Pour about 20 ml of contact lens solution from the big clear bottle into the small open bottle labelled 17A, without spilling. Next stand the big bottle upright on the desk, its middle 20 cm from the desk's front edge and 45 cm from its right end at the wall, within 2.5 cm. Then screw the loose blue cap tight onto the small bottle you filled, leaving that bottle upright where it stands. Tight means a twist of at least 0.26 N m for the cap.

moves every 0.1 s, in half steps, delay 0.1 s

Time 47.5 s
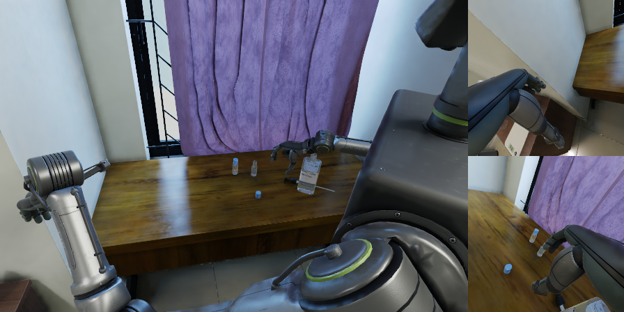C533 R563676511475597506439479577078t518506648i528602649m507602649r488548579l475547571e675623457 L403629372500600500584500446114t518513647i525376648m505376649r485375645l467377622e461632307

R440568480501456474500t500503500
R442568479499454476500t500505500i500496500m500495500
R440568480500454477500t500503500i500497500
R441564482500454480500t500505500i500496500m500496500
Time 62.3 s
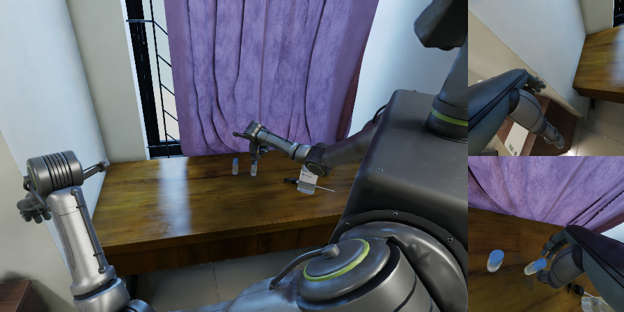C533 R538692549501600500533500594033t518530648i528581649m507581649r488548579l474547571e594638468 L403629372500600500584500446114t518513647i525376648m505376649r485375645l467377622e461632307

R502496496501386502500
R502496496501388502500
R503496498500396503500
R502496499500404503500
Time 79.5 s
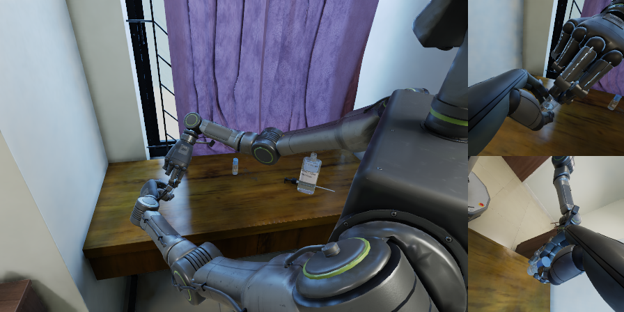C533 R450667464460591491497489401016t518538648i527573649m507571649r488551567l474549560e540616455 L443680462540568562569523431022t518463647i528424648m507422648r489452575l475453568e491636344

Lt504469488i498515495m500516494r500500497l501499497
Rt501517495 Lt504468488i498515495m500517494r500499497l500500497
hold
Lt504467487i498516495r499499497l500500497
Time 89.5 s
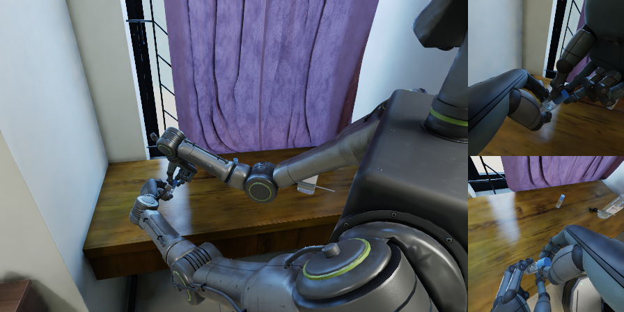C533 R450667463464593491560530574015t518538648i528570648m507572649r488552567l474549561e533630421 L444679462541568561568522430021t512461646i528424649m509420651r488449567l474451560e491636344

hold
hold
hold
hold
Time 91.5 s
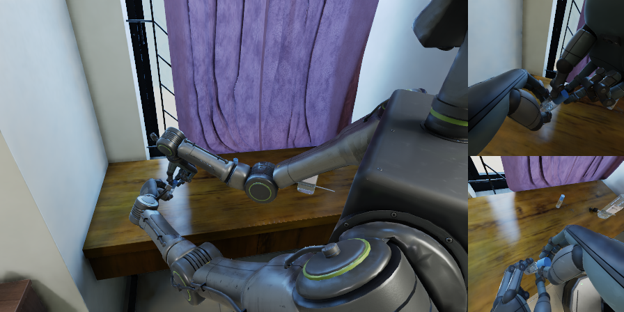C533 R450667463464593491560530574015t518538648i528570648m507572649r488552567l474549561e533630421 L444679462541568561568522430021t512461646i528424649m509420651r488449567l474451560e491636344

Rt514527489i497489496m499485492 Lt506500500i500499499m498502496r500502508l501502506
Rt513525491i498490497m499486493 Lt506513502i500492500m499495498r500501507l501503507
R503498498500502500500t508523492i498490497m499488494 Lt505514502i500492500m500494499r500501505l501502507
R500496497t493514496i499492497m500497498r500500499 Lt503514501i500493500r500500502
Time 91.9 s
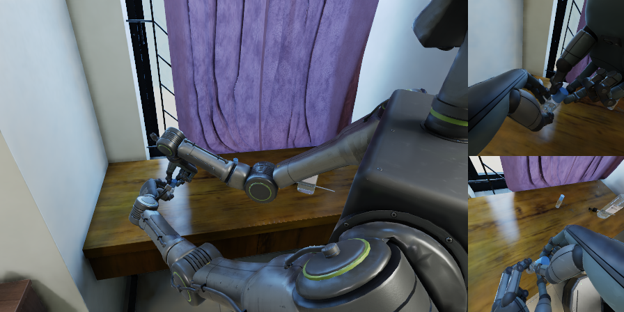C533 R450667464464593491560530574012t531540647i527573649m507567647r488552567l474549561e533630421 L443679461540568562569522431032t517468648i528418649m507418649r488451574l475454567e491636344

Rt489512497i499491497m501498499 Lt501505500i500498500m500498500r500500502
Rt489513496 Lt500501500r500500502l500500502
Rt494513496i499492498 L501492494i500499500m500498500r500500502
Ri499494498 L495480484t499501500i500498500
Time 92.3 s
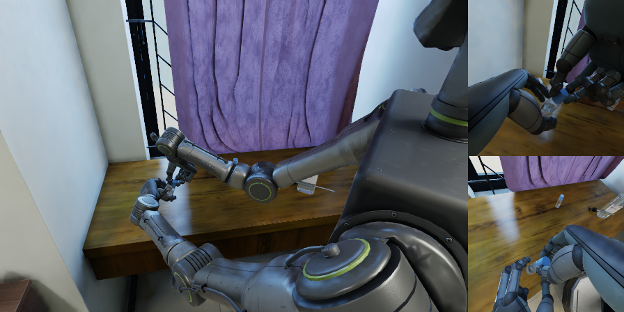C533 R450667464464593492561530574016t522538648i528572649m508571648r488551567l474549561e533630421 L443679462540568562569523431044t519476648i528414649m508414649r488451576l475454571e491636344

R506496501 L484464469m500498500r500501501l500499500
R516496511502498496500 L474446452t500503500i500497500m500497500r500501501
R532494526504496489500 L467430440t500501500i500498500m500498500r500501501
R554492549505496486500 L464418435t500504500i500496500m500496500
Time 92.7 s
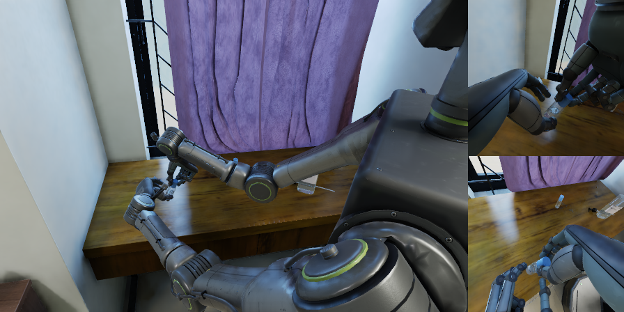C533 R451667465465593492561530574016t521538648i528572649m508572649r488551567l474549561e533630422 L440673457540568562569523431049t518478648i528411649m508411649r488452578l474453571e491638341

R576490571505496486500 L464412435t500501500i500499500m500499500
R591492584506496488500 L464412439t500504500i500496500m500496500
R599492591504496489500t497513496 L468414444t500501500i500499500m500499500
R603492593504496489500 L474428452t500505500i500496500m500496500
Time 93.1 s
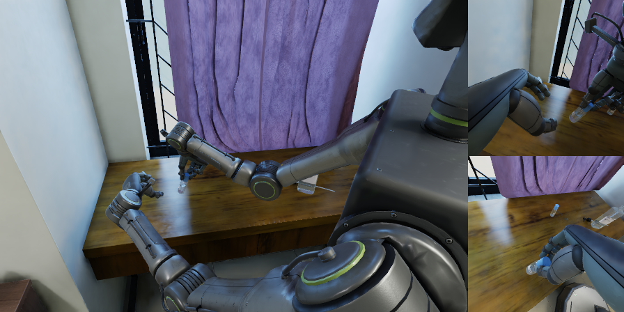C533 R462666476472596494561523576016t521538648i528572649m508572649r488551567l474549561e538633427 L434660447539568562569523431056t518481648i528408649m508407649r488452578l474453571e488641334

R602492596503496490500 L480446463t500505500i500495500m500496500
R604494595503496490500i499495499 L490466477i500496500
R602496596503496490500 L496482488
R605498596503496490500
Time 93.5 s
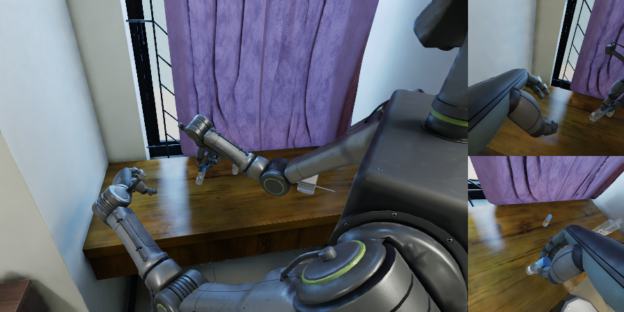C533 R477665489476597494560519578016t519538648i528572649m508572649r488551567l474549561e548637438 L431652442540568562569523431064t518485648i528403649m508404649r488452578l474453571e485641330

R604500595503496490500
R604502595504498492500
R603502593504498492500
R604504595504498492500
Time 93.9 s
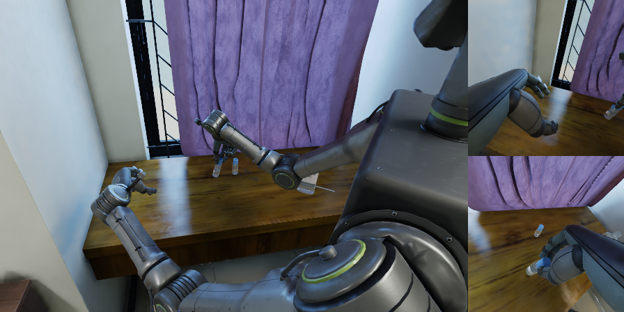C533 R495666507482598496559515579016t519538648i528572649m508573649r488551567l474549561e560639449 L431651441540568562569523431065t518486648i528403649m508403649r488452578l474453571e484641330

R602506596503496490500
R602510596503496490500
R601512594503496490500
R601518591504496492500
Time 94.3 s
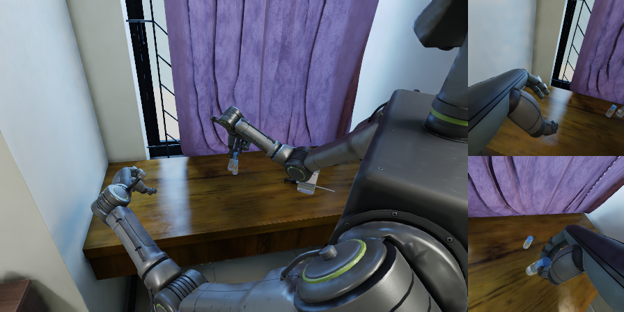C533 R511668522487599496558511580016t519538648i528572649m508573649r488551567l474549561e573638460 L431651442540568562569523431065t518486648i528403649m508403649r488452578l474453571e484641330

R600522590504496492500
R599532588504496489500t499514496
R595540586504496489500t499515495i499494498m499491496
R582554576505496486500t499517495i499493498m499490496
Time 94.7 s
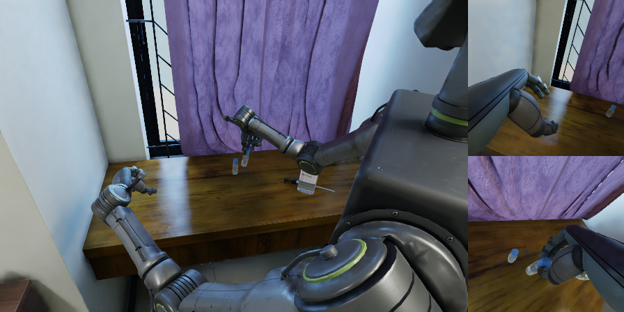C533 R526671535491600498557507582016t519538648i528572649m508573649r488551567l474549561e586636468 L431651442540568562569523431065t518486648i528403649m508403649r488452578l474453571e484641330

R568562564505496486500t499519494
R547560542504496489500m500489496
R530552523504496492500m500489495
R513532508
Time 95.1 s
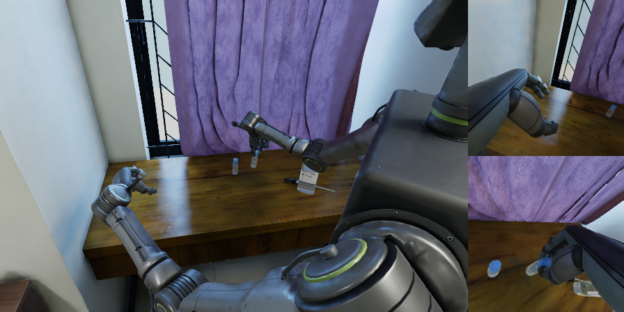C533 R538682548499600499555502583015t518539648i528572649m507573649r488551567l474549561e592635471 L431652442540568562569523431065t518486648i528403649m508403649r488452578l474453571e484641330

hold
hold
hold
hold
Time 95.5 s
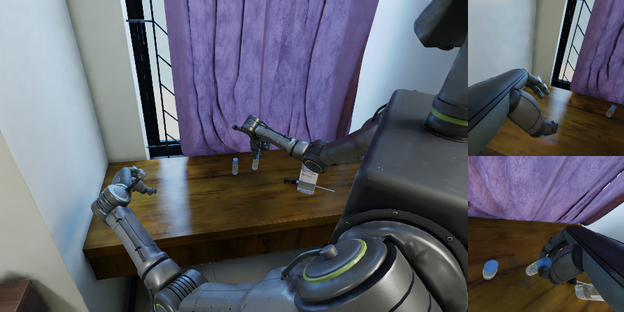C533 R539685548500600500554500584015t518539648i528572649m507573649r488551567l474549561e592636470 L431651441540568562569523431065t518486648i528403649m508403649r488452578l474453571e484641330

hold
hold
R499496496 L500500497
hold
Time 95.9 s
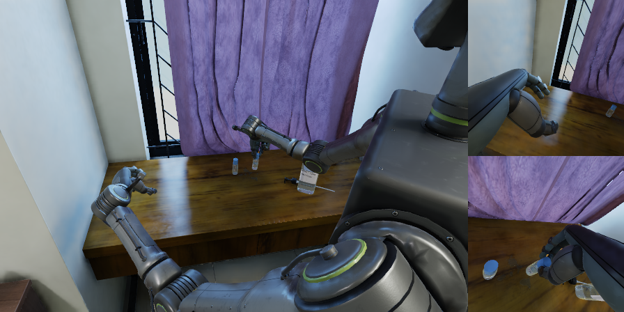C533 R539685548500600500554500584015t518539648i528572649m507573649r488551567l474549561e592636470 L431652442540568562569523431065t518486648i528403649m508403649r488452578l474453571e484641330

hold
hold
hold
R500496497
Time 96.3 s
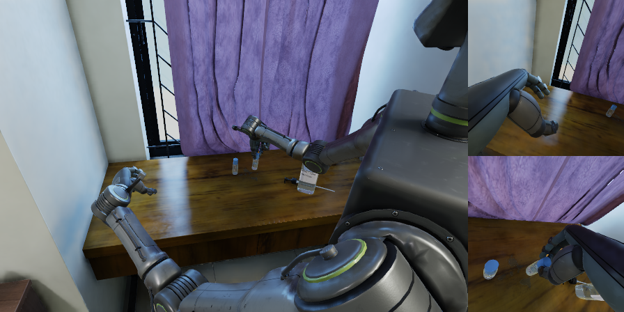C533 R539685548500600500554500584015t518539648i528572649m507573649r488551567l474549561e592636470 L431652442540568562569523431065t518486648i528403649m508403649r488452578l474453571e484641330

hold
hold
hold
hold
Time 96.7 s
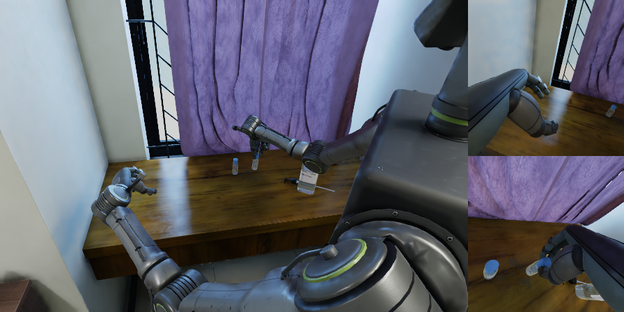C533 R539685548500600500554500584015t518539648i528572649m507573649r488551567l474549561e592636470 L431652442540568562569523431065t518486648i528403649m508403649r488452578l474453571e484641330

hold
hold
hold
hold
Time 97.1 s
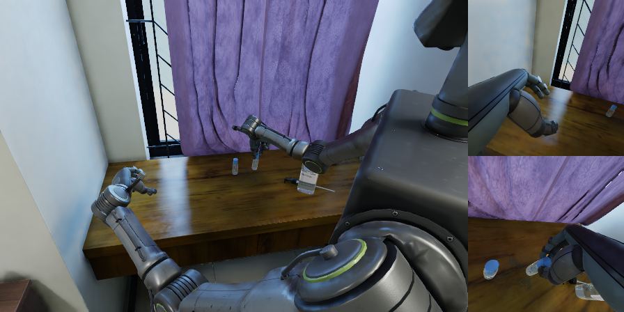C533 R539685548500600500554500584015t518539648i528572649m507573649r488551567l474549561e592636470 L431652442540568562569523431065t518486648i528403649m508403649r488452578l474453571e484641330

R499512498500500497500
R497526500502500496500
R494540499502500493500
R494544502502500493500
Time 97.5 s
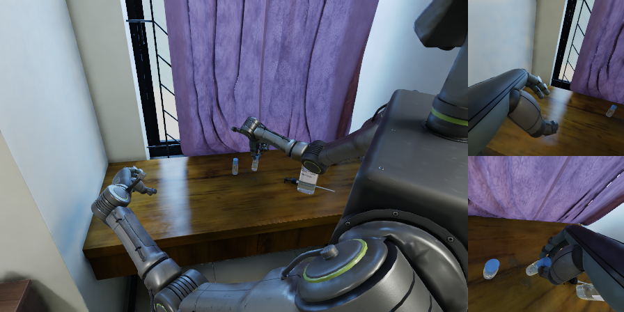C533 R539688549501600500554499584015t518539648i528572649m507573649r488551567l474549561e591636469 L431652442540568562569523431065t518486648i528403649m508403649r488452578l474453571e484641330

R496540501502500493500
R497534500
R499524498
R500518497t501518494i498493497
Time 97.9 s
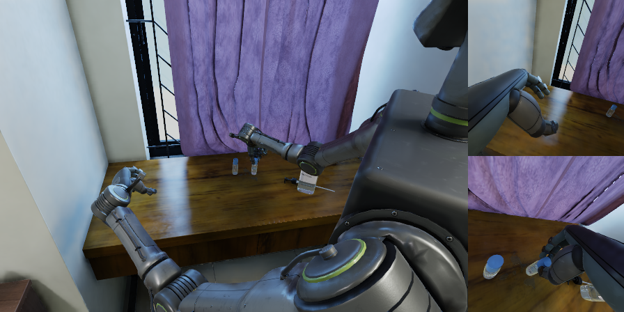C533 R538695549505600501554497584015t518539648i528572649m507573649r488551567l474549561e586636468 L431652442540568562569523431065t518486648i528403649m508403649r488452578l474453571e484641330

hold
hold
Rt500513497i499496499m500492497
Rt500513496 L500498497
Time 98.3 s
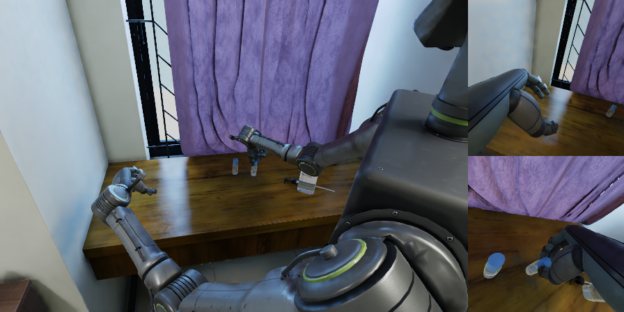C533 R538697549505600501554496584016t518539648i528572648m507573649r488551567l474549561e586637467 L431652442540568562569523431065t518486648i528403649m508403649r488452578l474453571e484641330

hold
hold
Rt500511497m500493497
Rt500505499i500498500m500497499
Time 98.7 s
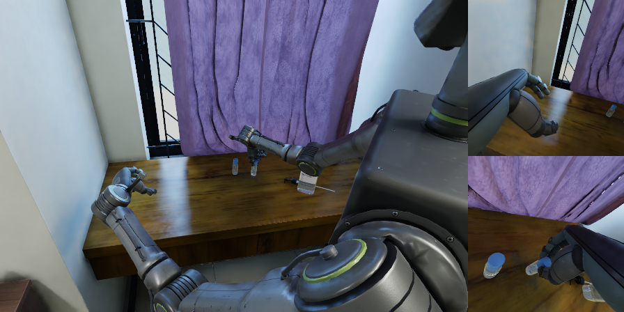C533 R538697549505600501554496584016t518538648i528572649m507573649r488551567l474549561e586637467 L431652442540568562569523431065t518486648i528403649m508403649r488452578l474453571e484641330

Rt500499500i500501500m500501500
hold
Ri500501500m500501500
Rt500499500i500501500m500501500
